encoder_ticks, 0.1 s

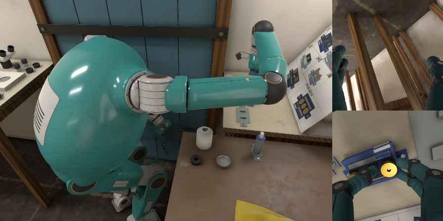R joints 110 63 -56 89 -91 102 -157, 588 -198 807, 1 1 -100, 88 48 2, 27, tips 0 -23 145, 12 21 147, -12 22 147. L joints 22 25 -42 114 17 -47 -139, 310 -29 457, 32 -62 -72, 92 2 40, 126, tips 0 75 145, 12 -74 147, -12 -74 147. Torso joints 273. Base. Camera -152 -727 1353, 39 67 -63, 84 -53 -5
3299,2762,1407,3061,1016,3206,258,27,0,-23,145,12,21,147,-12,22,147,2304,2328,1573,3350,2238,1512,471,126,0,75,145,12,-74,147,-12,-74,147,273,0,0,2048

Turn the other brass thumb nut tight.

3300,2759,1408,3055,1019,3208,131,27,0,-22,145,12,21,147,-12,21,147,2304,2328,1573,3349,2239,1513,471,126,0,75,145,12,-74,147,-12,-74,147,273,0,0,2048
